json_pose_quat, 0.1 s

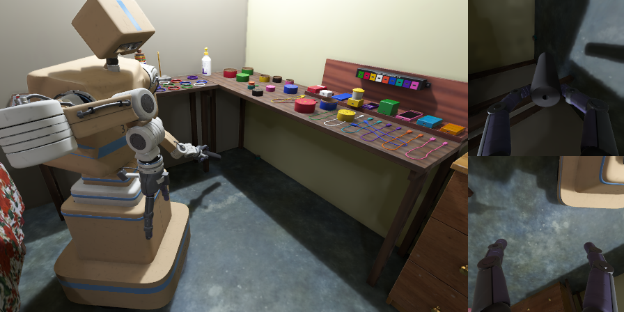R 306 -338 655, 0 0 -100, 0 100 0, 126, tips 0 -74 146, 0 74 147. L 268 631 307, 31 79 -53, -30 -44 -84, 43, tips 0 30 146, 0 -29 146. Base. Camera 538 -860 1142, -5 87 -49, 100 7 3
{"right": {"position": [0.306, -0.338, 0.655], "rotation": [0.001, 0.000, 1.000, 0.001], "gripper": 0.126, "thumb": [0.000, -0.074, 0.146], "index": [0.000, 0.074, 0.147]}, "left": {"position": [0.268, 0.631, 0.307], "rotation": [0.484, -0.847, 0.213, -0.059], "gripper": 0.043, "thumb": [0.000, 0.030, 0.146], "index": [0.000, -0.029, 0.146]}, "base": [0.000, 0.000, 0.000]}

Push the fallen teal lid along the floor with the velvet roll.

{"right": {"position": [0.306, -0.339, 0.642]}, "left": {"position": [0.268, 0.631, 0.294], "rotation": [0.485, -0.846, 0.213, -0.059], "gripper": 0.028, "thumb": [0.000, 0.010, 0.140], "index": [0.000, 0.000, 0.135]}}
